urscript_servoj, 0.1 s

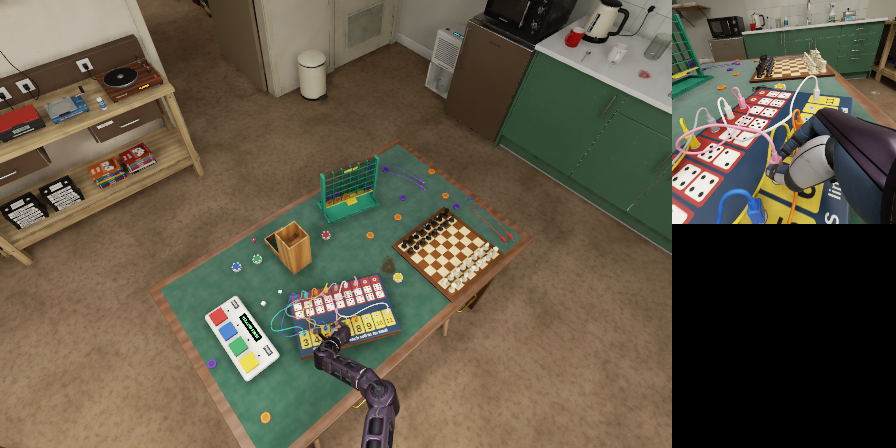R joints 56 54 -84 69 17 -69 168, 564 -496 71, 67 -23 -70, -32 -95 1, 1, tips 15 29 104, 13 47 106, 5 38 53, -9 36 47, -18 35 43. Torso joints 663. Base. Camera 146 -152 1472, 46 -37 -81, -63 -78 0
servoj([0.9714, 0.9466, -1.4575, 1.2008, 0.2921, -1.2023, 2.9312])
rq_move(250)
set_thumb([0.015, 0.029, 0.104])
set_index([0.013, 0.047, 0.106])
set_middle([0.005, 0.038, 0.053])
set_ring([-0.009, 0.036, 0.047])
set_little([-0.018, 0.035, 0.043])
set_torso([0.663])
set_base([0.000, 0.000, 0.0000])

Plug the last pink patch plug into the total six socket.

servoj([0.9587, 0.9252, -1.4576, 1.1705, 0.2883, -1.1861, 2.9369])
rq_move(255)
set_thumb([0.018, 0.056, 0.091])
set_index([0.019, 0.021, 0.091])
set_middle([0.005, 0.038, 0.054])
